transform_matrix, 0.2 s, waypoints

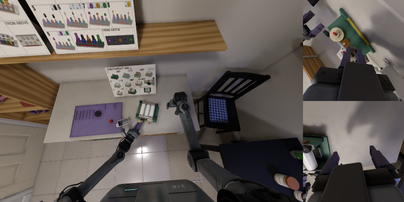R 469 -208 120, 0 0 -100, 0 -100 0, 94. L 352 90 71, 80 -50 -32, 21 74 -64, 20. Base. Camera 216 -3 943, 36 -2 -93, -6 -100 0
right matrix: 1.000 0.000 0.000 0.469 0.000 -1.000 0.000 -0.208 0.000 0.000 -1.000 0.120; gripper: 0.094
left matrix: -0.561 0.207 0.802 0.352 -0.449 0.738 -0.504 0.090 -0.696 -0.642 -0.321 0.071; gripper: 0.020
base: 0.000 0.000 0.000

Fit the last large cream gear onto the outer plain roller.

right matrix: 1.000 0.000 0.000 0.468 0.000 -1.000 0.000 -0.208 0.000 0.000 -1.000 0.120
left matrix: -0.566 0.202 0.800 0.359 -0.449 0.738 -0.504 0.088 -0.691 -0.644 -0.327 0.070; gripper: 0.000
